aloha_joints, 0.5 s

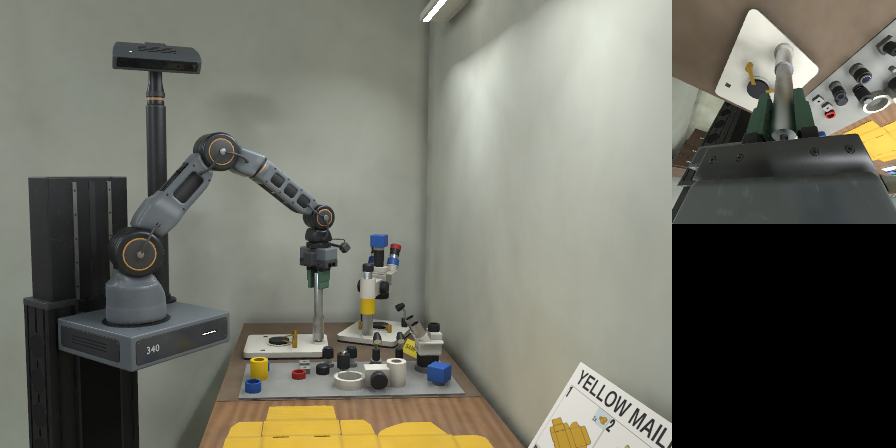R joints -64 33 93 0 53 -24, 279 443 991, 0 0 -100, 100 -5 0, 24. Torso joints 546. Base. Camera 1277 -910 1306, -57 82 -9, 82 57 1
[-1.110, 0.584, 1.629, 0.003, 0.927, -0.416, 0.26, 0.546, 0.000, 0.000, 0.000]

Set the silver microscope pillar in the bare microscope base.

[-1.108, 0.591, 1.619, 0.007, 0.936, 0.763, 0.00, 0.546, 0.000, 0.000, 0.000]
